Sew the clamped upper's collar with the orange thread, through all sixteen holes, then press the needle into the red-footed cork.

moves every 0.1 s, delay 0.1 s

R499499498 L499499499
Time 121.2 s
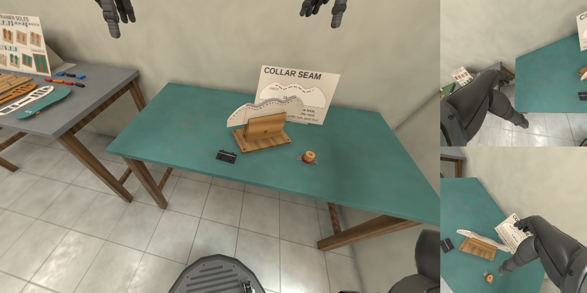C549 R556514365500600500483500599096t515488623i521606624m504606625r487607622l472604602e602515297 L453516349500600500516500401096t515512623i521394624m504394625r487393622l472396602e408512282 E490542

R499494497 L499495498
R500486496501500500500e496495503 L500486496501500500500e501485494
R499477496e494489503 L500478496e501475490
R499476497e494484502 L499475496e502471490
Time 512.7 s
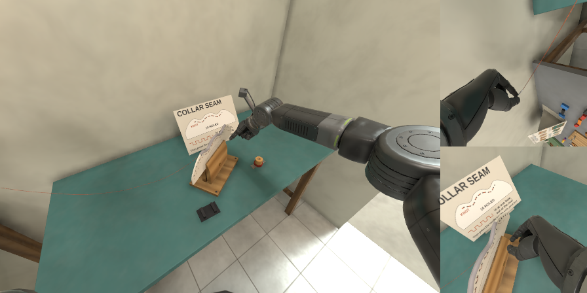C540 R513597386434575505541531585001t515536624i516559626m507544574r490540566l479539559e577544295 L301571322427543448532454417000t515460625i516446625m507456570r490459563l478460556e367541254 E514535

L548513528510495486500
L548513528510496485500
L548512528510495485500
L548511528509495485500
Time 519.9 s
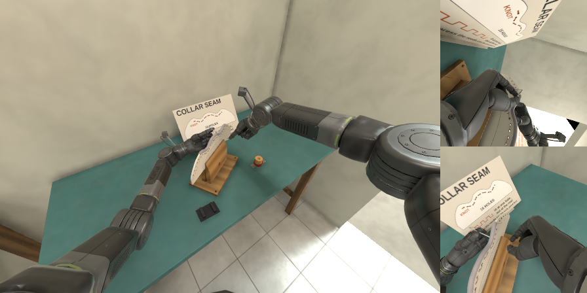C541 R512596385434575505541532585001t515536624i516559626m507544574r490540566l479539559e576543295 L488596397577437500459450423000t515460624i516446625m507456570r490459563l478460556e436612299 E514535

L502501496502502503500
L500501497503504507500
L498500498505506509500
L498500498506506510500
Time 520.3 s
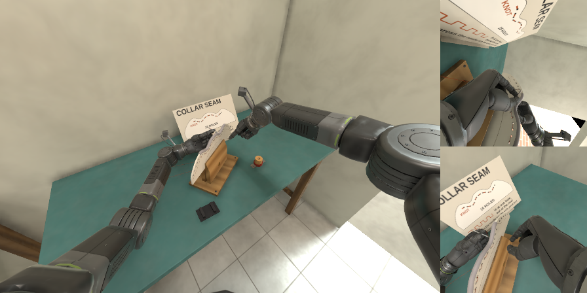C541 R512596385434575505541531585001t515536624i516559626m507544574r490540566l479539559e576543295 L489597396581441496460450424000t515460624i516446625m507456570r490459563l478460556e436611299 E514535

L500500498506507510500
L501500498505507511500
L502499498505506510500
L502498498505506509500
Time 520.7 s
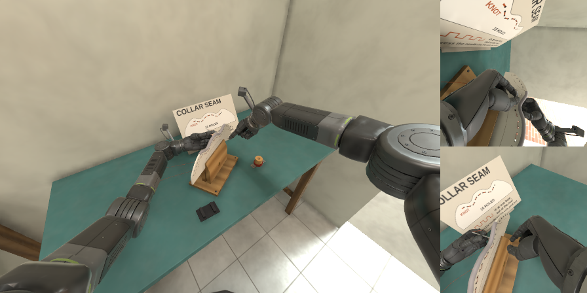C541 R512596385434575504541532585001t515536624i516559626m507544574r490540566l479539559e576543295 L489598395587454484459450424000t515460624i516446625m507456570r490459563l478460556e434606304 E514535

L502498498504505507500
L501498498503504506500
hold
hold
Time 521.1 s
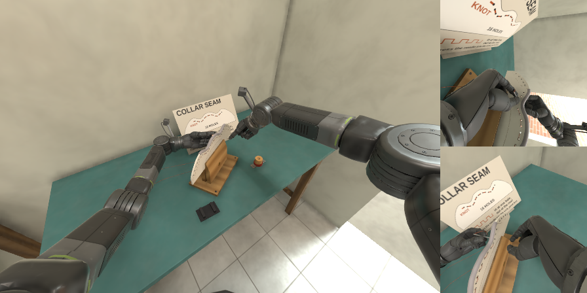C541 R512596385434575504541532585001t515536624i516559626m507544574r490540566l479539559e576543295 L490599394590463476459450424000t515460624i516446625m507456570r490459563l478460556e433601307 E514535

hold
L501498499
hold
hold
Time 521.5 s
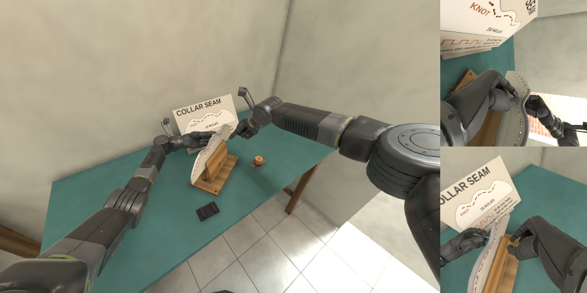C541 R512596385434575504541531585001t515536624i516559626m507544574r490540566l479539559e576543295 L490599395590463476459450424000t515460624i516446625m507456570r490459563l478460556e433601308 E514535

hold
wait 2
R500499499 L502498498
R495499501500499499500 L505498496
R490499503500499498500 L508499495e499501498
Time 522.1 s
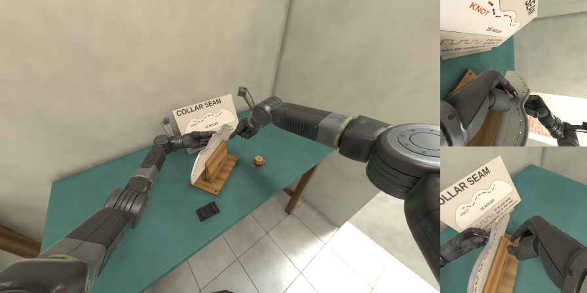C541 R512596386434575504541531585001t515536624i516559626m507544574r490540566l479539559e576543295 L490599395590463476459450424000t515460624i516446625m507456570r490459563l478460556e433601308 E514535

R486499504500499497500 L509499494
R487499505 L509498494
R489499504499500498500 L509499495
R491499503e483510503 L508499495
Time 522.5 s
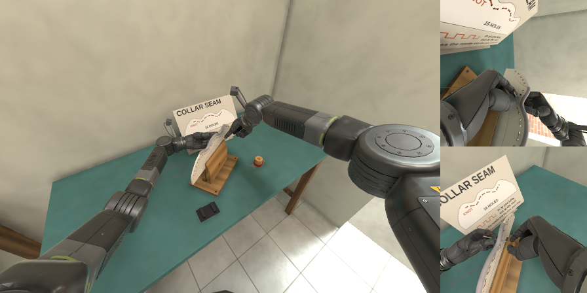C540 R507597388436577503541530586001t515536624i516559626m507544574r490540566l479539559e570545296 L493599393590463476459450424000t515460624i516446625m507456570r490459563l478460556e433602307 E514535

R494499501499499499500e487510502 L506499496
R496499500e491509502 L504499497
L503498498
R500499499
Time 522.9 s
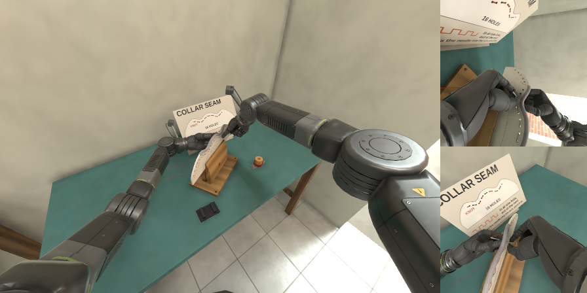C540 R504597389437578502541531586001t515536624i516559626m507544574r490540566l479539559e565547297 L495599392590463476459450424000t515460624i516446625m507456570r490459563l478460556e433603306 E514535

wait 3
R501499498
hold
R502499498
hold
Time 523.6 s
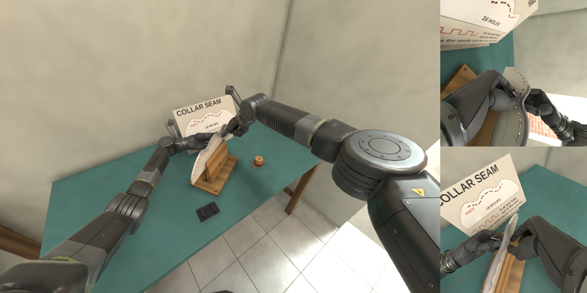C541 R504597389437578502541531586001t515536624i516559626m507544574r490540566l479539559e564548297 L495599392590463476459450424000t515460624i516446625m507456570r490459563l478460556e433603306 E514535

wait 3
R501498498t500502500i500497500
Rt501504500i501495500
Ri501494500e498504500
Rt500504500i501494499
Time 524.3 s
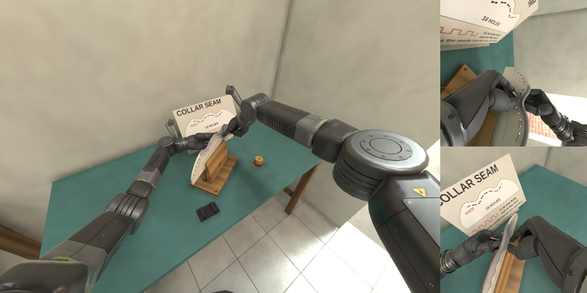C541 R504597389437578502541531586000t515537624i516556626m507544574r490540566l479539559e565548297 L495599392590463476459450424000t515460624i516446625m507456570r490459563l478460556e433603306 E514535

Rt500504500
Rt500501499i500497499 Lt500499499i500501499m500500501l501501501
Rt500502499m500500499r500500499l500500499 Lt500502500i500498500m499500503r500500502l501501502
Rm500500498r500501498l500500498 Lt500504500i500496500m499500504l500501503
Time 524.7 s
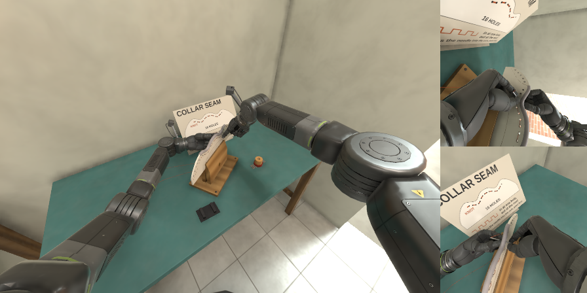C540 R505597389437578502541531586000t515539625i516553626m507544574r490540566l479539559e565549297 L495599392590463476459450424000t515460624i516446625m507456570r490459563l479460557e433603306 E514535

Rm500500497 Lt500505500i500496500m500500502r500500502l500500502
Rr500500498 Li499495500m500500501r500500502
R501498498501500499500 L501498498t499504501i499496501
R503498497502500497500 L497499499i499496501
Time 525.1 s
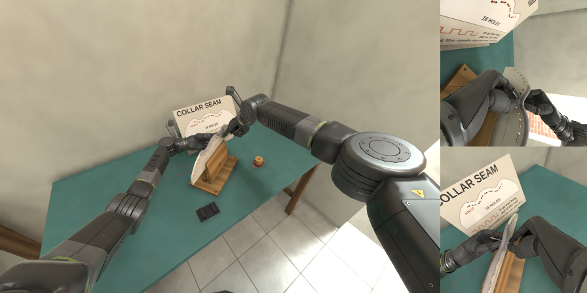C540 R504597389437578502541531586000t515539624i516553626m507544571r490541564l478539558e565549297 L495599392590463476459450424000t516464624i516443625m506456574r490460565l479461559e433603306 E514535

R507499495504500494500e507500500 L493501500t500499500i500499500r500500499
R509499493506500491500e511499499 L491502501t500499500i500500501r499500500
R509500492507500489500 L490503501i500501500
R508500493508499488500 L490504500
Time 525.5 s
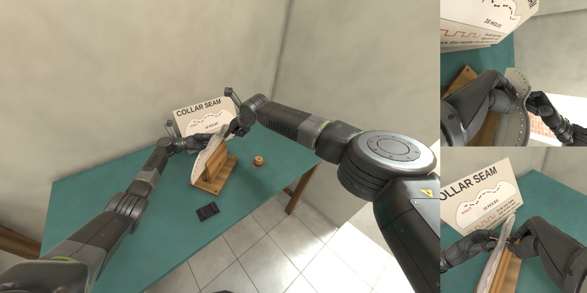C541 R506597388443582506543524587000t515539624i516553626m507544571r490540563l478539557e568548297 L493600393590463476459450424001t515465624i516441625m506456574r490460566l479461559e432603306 E514535

R507502493507499488500 L491504499
R506502494506499490500 L494504498
R505501495504499493500l500501499 L497502498
R503500497502499496500t500501500i500499500l500500499
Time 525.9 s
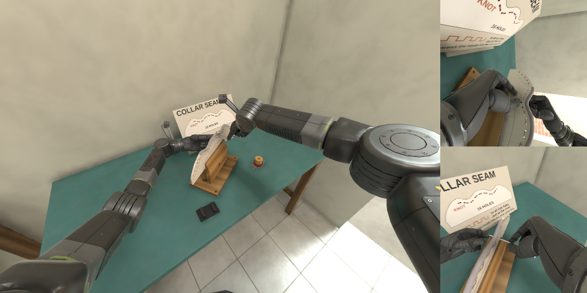C540 R510598386457589514545508589000t515539624i516553626m507544571r490540563l478539557e571544296 L489602393590463476459450424001t515465625i516442625m506456574r490460566l479461559e432602306 E514535

Rt500499500i500501500l500500501
Rt500498500i500501500l500499501
Rt500498500i500502500
Rt500497500i499503500
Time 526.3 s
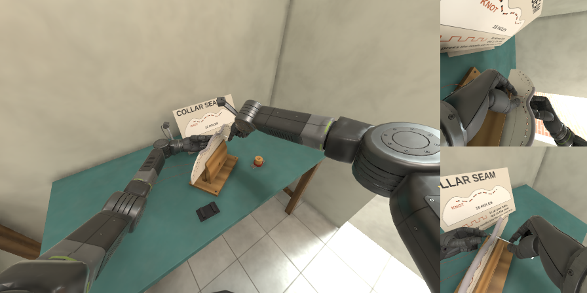C541 R510598386460590515544505590000t515538624i516554626m507544571r490540563l478539558e571544296 L489602393590463476459450424001t515465625i516442625m506456574r490460566l479461559e432602306 E514535

Rt500498500i499504500m500500501r500500501
Rt500499500m500500502r500500502l501500501
R500499499500500499500i500502500
R494497502499500496500m500500502r500500502l501500501
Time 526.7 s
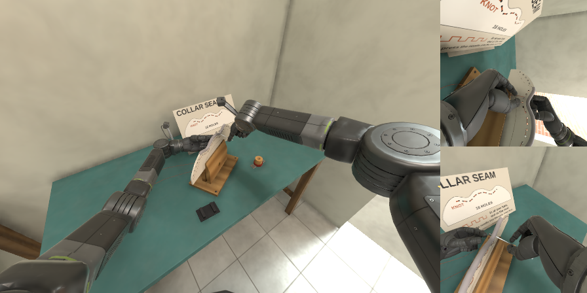C541 R510598386460590515544505590000t515535624i516557626m507544572r490540564l478539558e571544296 L489602393590463476459450424001t515465625i516442625m506456574r490460566l479461559e432602306 E514535

R488496505497499493500e471508505
R485495506496499492500l500500501e465511505
R488497505496499493500e467509503
R492497503498499495500e475507502
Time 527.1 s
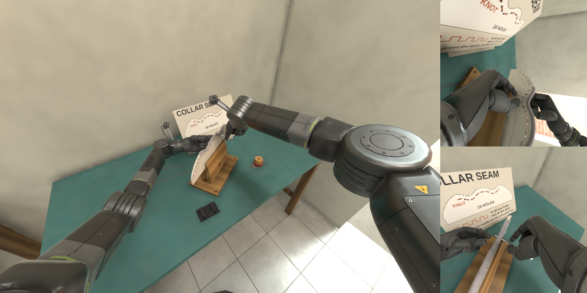C540 R507598388467594511544505590001t515535624i516558626m507544574r490540566l479539559e562546297 L489603393590463476459450424001t515465625i516442625m506456574r490460566l479461559e432602306 E514535

R495497501499500497500e482506501
hold
hold
hold
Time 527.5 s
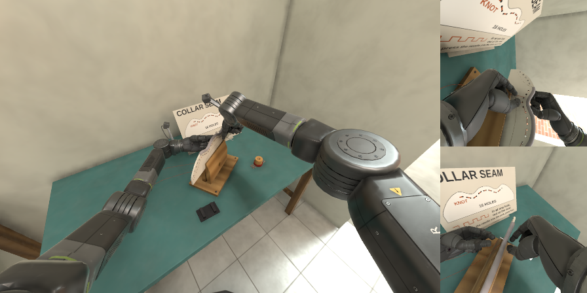C540 R504598389472596508544505590001t515535624i516558626m507544574r490540566l479539560e555548298 L489603393590463476459450424001t515465625i516442625m506456574r490460566l479461559e432602306 E514535

hold
hold
R500498499
hold
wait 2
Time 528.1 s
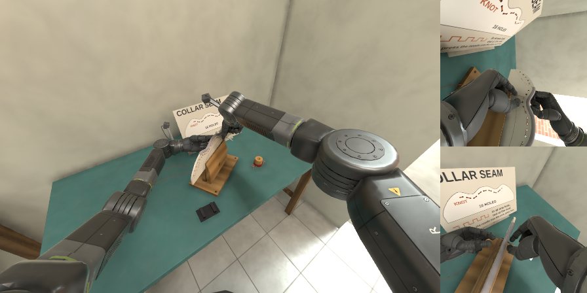C540 R504597389472595509544505590001t515535624i516558626m507544574r490540566l479539560e555548298 L489603393590463476459450424001t515465625i516442625m506456574r490460566l479461559e432602306 E514535

Rt500503500i500497500
Rt500505500i500494500
Rt500505500
Rt500505500i501495499
Rt501502499
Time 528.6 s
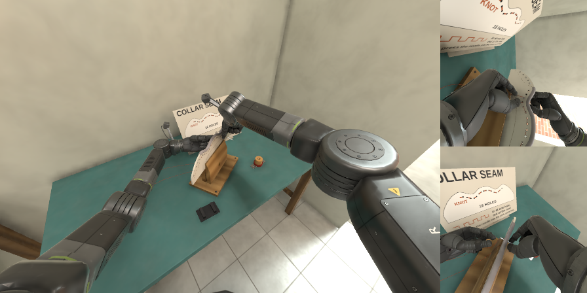C540 R504597389471595509544505590000t515539625i516554626m507544574r490540566l479539560e555548298 L489603393590463476459450424001t515465625i516442625m506456574r490460566l479461559e432602306 E514535

R503499497t501502499i501496499m500500499r500500499l500501499
R505499496m500500498r500500498l501501498 L500498500501500501500
R508500495t500502499m500500497e510507500 L496495504503499502500
R510501494r500501498l500500498 L493492508506499504500
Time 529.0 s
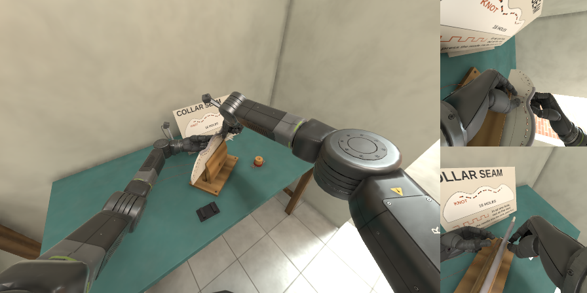C540 R505598388471595509544505590000t516539624i517553626m507544573r490540565l479539559e556547298 L489603393590463476459450424001t515465625i516442625m506456574r490460566l479461559e432602306 E514535

R512502493 L496487509510499507500
R514500492 L502484509514499510500
R520500490 L506484508516499512500
R528498488499499499500 L505486506516500513500
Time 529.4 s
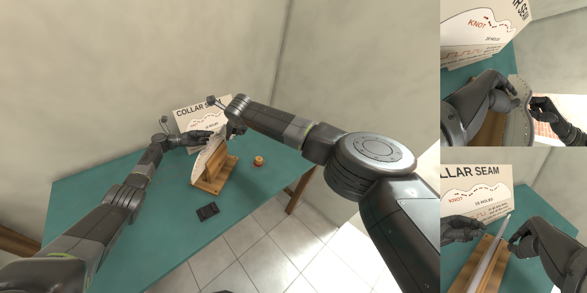C541 R509598386472595509544505590000t515539624i517553626m507544571r490541563l478539557e563549297 L488599397593475473464457417001t515465625i516442625m506456574r490460566l479461559e432597310 E514535

R540495488497498496500 L504487504516501513500
R549491488495498494500 L502490503515502513500
R555489488494497493500 L501493502515503513500
R556489487493497493500e531490490 L500495500515504514500
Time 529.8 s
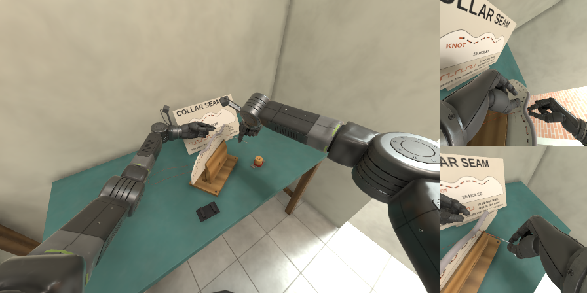C540 R523597382476597505542506590000t515539624i517553626m507544571r490541563l478539557e576548295 L489596399595498469470470409001t515465625i516442625m506456574r490460566l479461559e431592313 E514535

R557490487494496492500e530488488 L500496499514505514500
R557490486495496492500e531490486 L500497498513506514500
R558490486495496492500e530492485 L501497498513506514500
R557491485495496492500e528494485 L501499498512507515500
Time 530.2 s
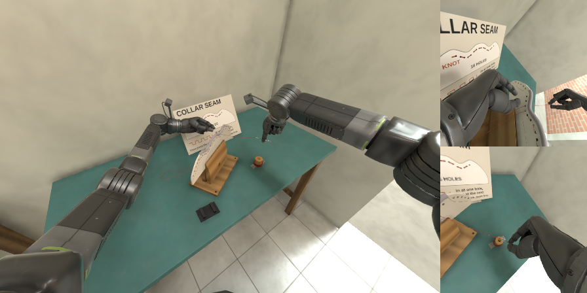C540 R546594377486599497539509592000t515539624i517553626m507544571r490541563l478539557e589544290 L489595400591522465468482407001t515465625i516442625m506456574r490460566l479461559e431587316 E514535

R556490485496496492500e528493482 L501496499512507515500
R557491484497496492500e528494481 L501495499511508515500
R556491484497496491500e525493481 L502495499510508516500
R557491483497496491500 L503494499509508517500
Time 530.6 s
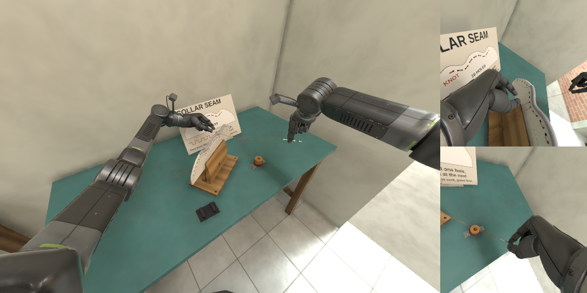C540 R569590371497600490534510593000t515539624i517553626m507544571r490541563l478539557e601541283 L488596400581545462462490408001t515465625i516442625m506456574r490460566l479461559e431581318 E514535

R556491483497496490500 L503494500508507518500
R556491483498496490500 L503494500505506518500
R555491483498496489500 L503495500501504518500
R556492482498496489500e519495479 L502496499498503517500
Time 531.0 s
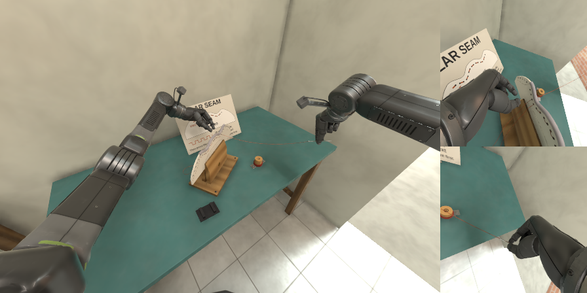C540 R592587365511599487530509595000t515539624i517553626m507544571r490541563l478539557e611539275 L489595400563567460455490411001t515465625i516442625m506456574r490460566l479461559e434572322 E514535

R554492482498496488500 L501498499496500514500
R554491482498497488500 L500499498496499510500
R554492481497497487500 L500500498497499506500
R554491481497498487500
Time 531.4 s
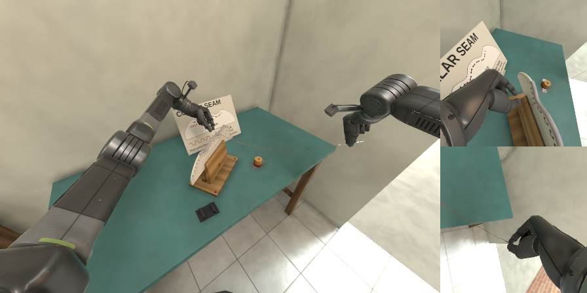C540 R615585358527595485527507596000t515539624i517553626m507544571r490541563l478539557e618538266 L489595400548576456457477413001t515465625i516442625m506456574r490460566l479461559e440563324 E514535

R554491481497498486500e512497481
R553491481498498486500e512496481
R553490481498498485500e510499482
R553491481497498485500e510501483
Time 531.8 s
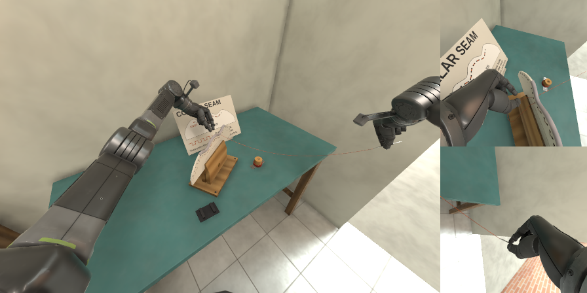C540 R637581351545588483525506597000t515539624i517553626m507544571r490541563l478539557e624537258 L489595400547576455458475413001t515465625i516442625m506456574r490460566l479461559e442561325 E514535

R553489481496498484500e508500484 L499498498
R553490479496499484500e508501485
R553490479496500483500e507503486
R552490479496500483500e506502487
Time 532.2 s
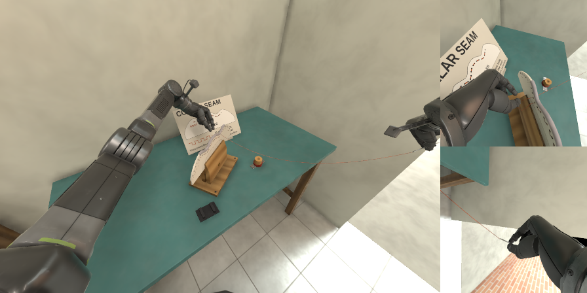C540 R659577343563575480524506597000t515539624i517553626m507544571r490541563l478539557e628537251 L488595400547576455458475413001t515465625i516442625m506456574r490460566l479461559e441562325 E514535

R551489478495500483500
R551488477494501483500
R551488476494501482500
R550488475493502482500
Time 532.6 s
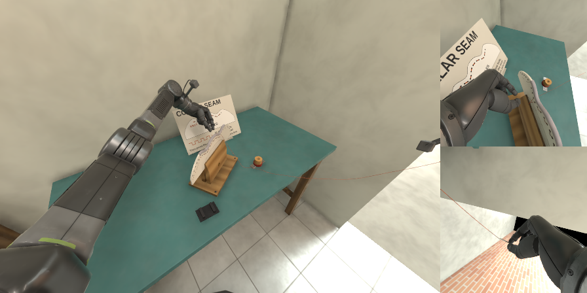C540 R681573335578558475526507596000t515539624i517553626m507544571r490541563l478539557e630538245 L488595400547576455458475413001t515465625i516442625m506456574r490460566l479461559e441562325 E514535

R549486474493502482500e504503492
R549485473493502482500e504502492
R548484471493502483500e503502491
R546483469494502484500e503503491
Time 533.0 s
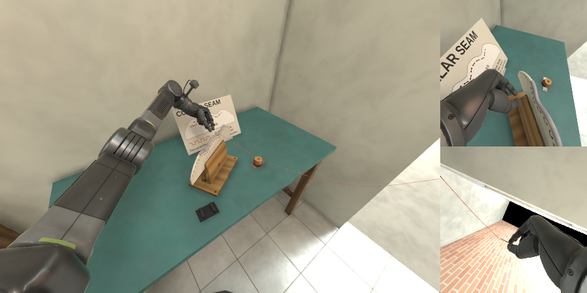C540 R702567325588534469530509595000t515539624i517553626m507544571r490541563l478539557e632540242 L488595400547576455458475413001t515465625i516442625m506456574r490460566l479461559e441562325 E514535

R542481469495502486500
R538482470496501487500
R529486475497501490500t501503499i500498499
R521490480498501493500
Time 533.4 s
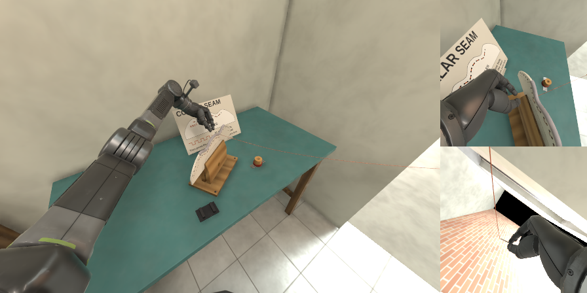C540 R720560313592514464534510593000t515539624i517553626m507544571r490541563l478539557e633541237 L488595400547576455458475413001t515465625i516442625m506456574r490460566l479461559e441562325 E514535

R510493490
hold
R499497499
R498498499
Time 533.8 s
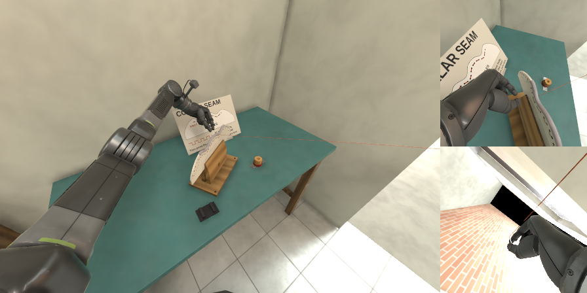C540 R726557308593508463536509593000t516539624i516553626m507544571r490541563l478539557e634542236 L488595400547576455458475413001t515465625i516442625m506456574r490460566l479461559e441562325 E514535

hold
hold
hold
R497498498 L497499499
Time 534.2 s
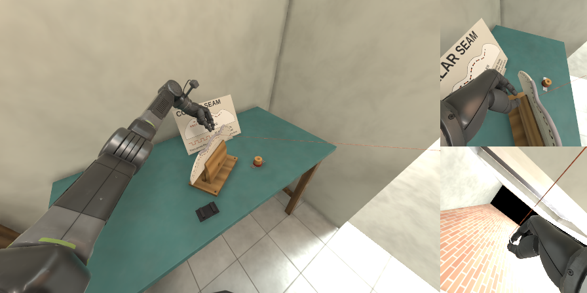C540 R726557308593508463536509593000t516539624i516553626m507544571r490541563l478539557e634542236 L488595400547576455458475413001t515465625i516442625m506456574r490460566l479461559e441562325 E514535

R496498498
L497499498
hold
hold
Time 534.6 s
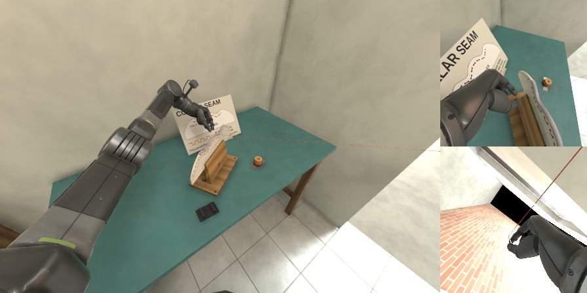C540 R725557307593508463536509593000t516539624i516553626m507544571r490541563l478539557e634542235 L488595400547576456458475413001t515465625i516442625m506456574r490460566l479461559e441562325 E514535

hold
hold
hold
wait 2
R500497499
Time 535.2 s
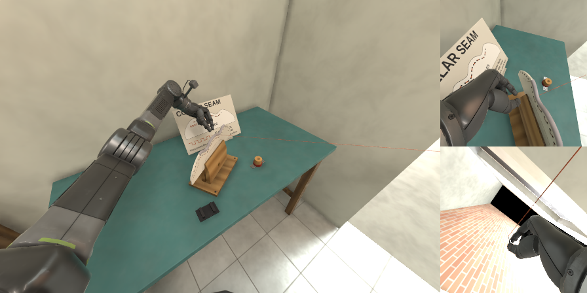C540 R725557307593508463536509593000t516539624i516553626m507544571r490541563l478539557e634542235 L488595400547576455458475413001t515465625i516442625m506456574r490460566l479461559e441562325 E514535

R502497498
hold
R499498499
R492500505503500503500
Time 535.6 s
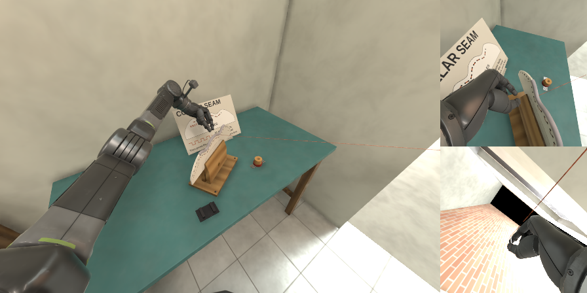C540 R726557307593508463536509593000t516539624i516553626m507544571r490541563l478539557e634542235 L488595400547576455458475413001t515465625i516442625m506456574r490460566l479461559e441562325 E514535

R485503512506500506500
R476506520510500509500
R469509525513500511500e497496511 L499499499
R464511528514501514500
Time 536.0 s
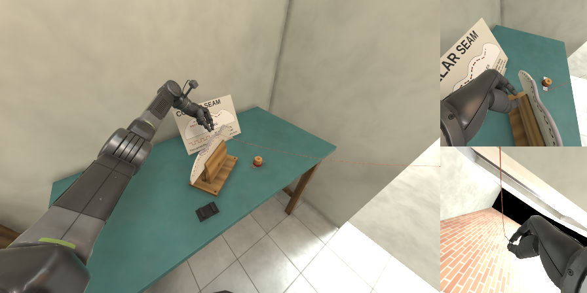C540 R720560313592520465535504594000t516539624i516553626m507544571r490541563l478539557e633541237 L488595400547576455458475413001t515465625i516442625m506456574r490460566l479461559e441562325 E514535

R462511529514501515500
R461512529514501516500
R460511529515500516500
R460511528514501516500
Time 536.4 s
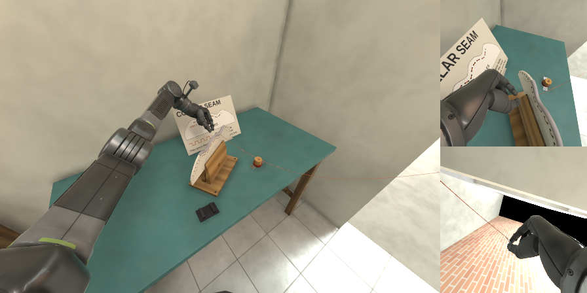C540 R705567325584545470537493593000t516539624i516553626m507544571r490541563l478539557e632541242 L488596400547576455458475413001t515465625i516442625m506456574r490460566l479461559e441562325 E514535

R459511527514501516500e495497513
R458511527514501517500
R458510527513500517500
R459510526513500517500
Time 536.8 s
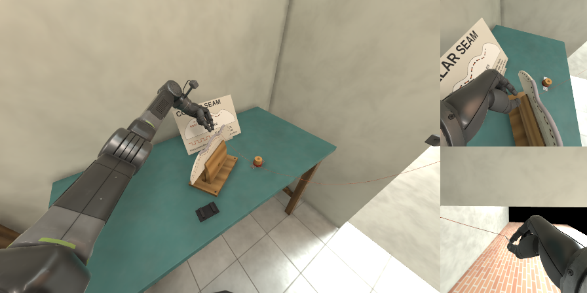C540 R688572337571568481540483590000t516539624i516553626m507544571r490541563l478539557e630540246 L488596400547576455458475413001t515465625i516442625m506456574r490460566l479461559e441562325 E514535

R459510526513501517500
R459510525513501517500
R459510525512501517500t499502500i500497499e494501512
R459509524512500518500
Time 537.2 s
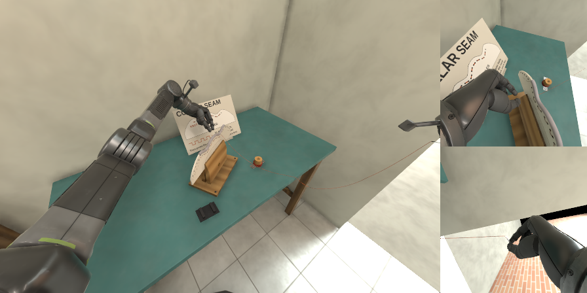C540 R672578348553585494546478586000t516539624i516553626m507544571r490541563l478539557e629542250 L488595400547576455458475413001t515465625i516442625m506456574r490460566l479461559e441562325 E514535

R459509524512500518500
R459509523512500518500
R459509523512500518500
R461509522511501519500
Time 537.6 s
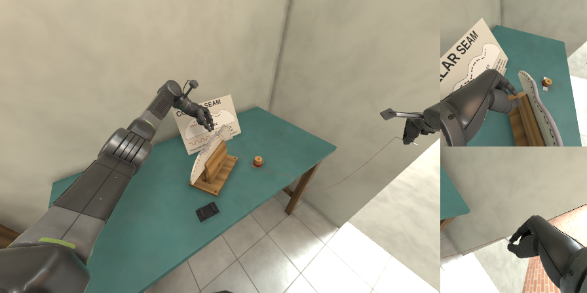C540 R655582359530595508552476582000t515539625i516553626m507544571r490541563l478539557e627543254 L488595400547576455458475413001t515465625i516442625m506456574r490460566l479461559e441562325 E514535

R460509521511500519500e495505512
R461508521510500519500
R461507520510500519500
R461508519510500519500
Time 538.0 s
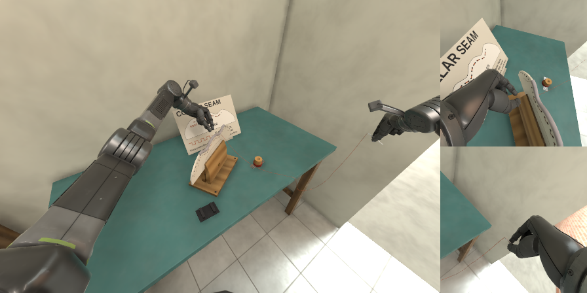C540 R638587368505597522558479579000t515539625i516553626m507544571r490541563l478539557e625546258 L488595400547576455458475413001t515465625i516442625m506456574r490460566l479461559e441562325 E514535

R461508518510500519500
R461507518509500520500t501503499
R461507517509499520500
R462507516508499520500e494512509
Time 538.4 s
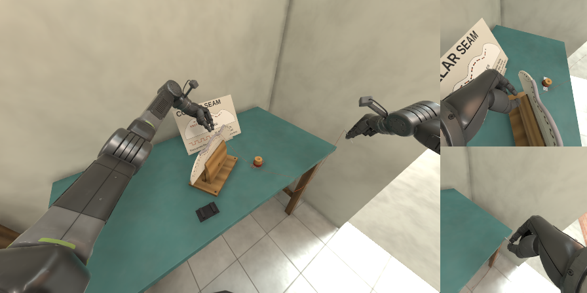C540 R622590376479592534563486577000t515539624i516553626m507544571r490541563l478539557e624551261 L488595400547576455458475413001t515465625i516442625m506456574r490460566l479461559e441562325 E514535

R462507515508499520500e494512509
R462506515508499520500
R462506514508499520500
R462505513508499520500
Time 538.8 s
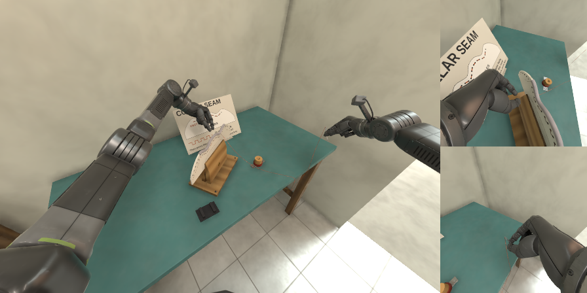C540 R606592383455578543564495576000t515539624i516553626m507544571r490541563l478539557e621555264 L488595400547576455458475413001t515465625i516442625m506456574r490460566l479461559e441562324 E514535

R462505512508499520500
R462505511508499520500
R462505510508499520500e490517509
R461505509508499520500
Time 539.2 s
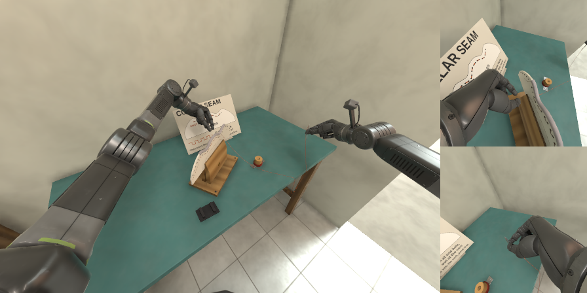C540 R590594389435558550563505577000t515539624i516553626m507544571r490541563l478539557e618563267 L488595400547576455458475413001t515465625i516442625m506456574r490460566l479461559e441562324 E514535

R461504508508499520500
R461504507508499520500
R461503506508499520500
R460503505507499520500
